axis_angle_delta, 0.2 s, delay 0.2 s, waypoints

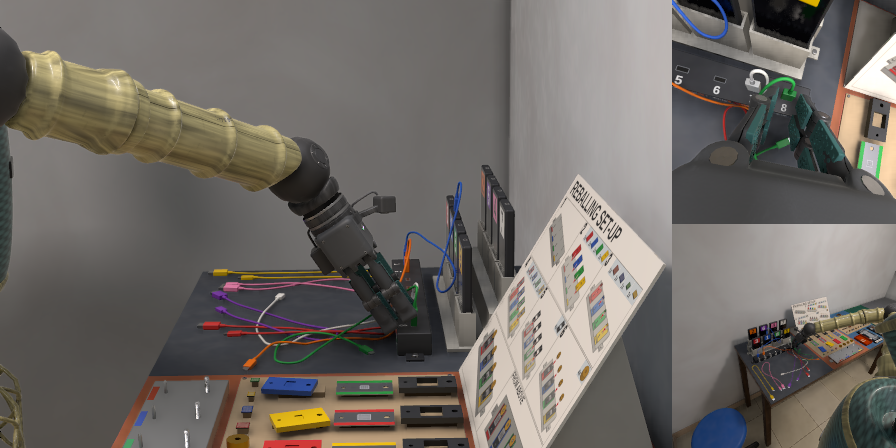R 700 -509 55, 52 -15 -84, -28 -96 0, 26. Base. Camera 284 -1889 521, 23 94 -23, 97 -24 -3

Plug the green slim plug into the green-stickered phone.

position: -0.6 0.2 0.8; rotation: -0.06 0.87 0.48 0.4
base: 0.0 0.0 0.0
